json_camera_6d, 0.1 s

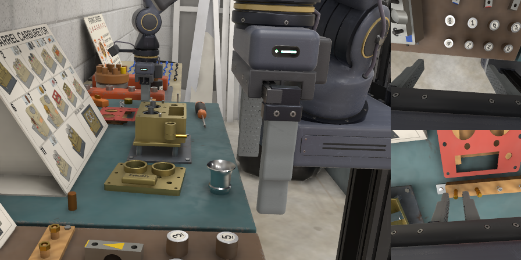R -137 -69 1186, -5 95 29, -2 -29 96, 23. L 55 32 377, -4 95 30, -3 -30 95, 110. Base. Camera 1128, 5 -95 -30
{"right": {"position": [-0.137, -0.069, 1.186], "rotation": [-0.999, -0.039, -0.029, -0.016, -0.295, 0.955], "gripper": 0.023}, "left": {"position": [0.055, 0.032, 0.377], "rotation": [-0.999, -0.034, -0.037, -0.025, -0.298, 0.954], "gripper": 0.110}, "base": [0.000, 0.000, 0.000]}

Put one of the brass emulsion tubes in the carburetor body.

{"right": {"position": [-0.136, -0.065, 1.187], "rotation": [-0.999, -0.044, -0.032, -0.017, -0.298, 0.954], "gripper": 0.023}, "left": {"position": [0.055, 0.032, 0.377], "rotation": [-0.999, -0.035, -0.037, -0.025, -0.297, 0.955], "gripper": 0.110}, "base": [0.000, 0.000, 0.000]}
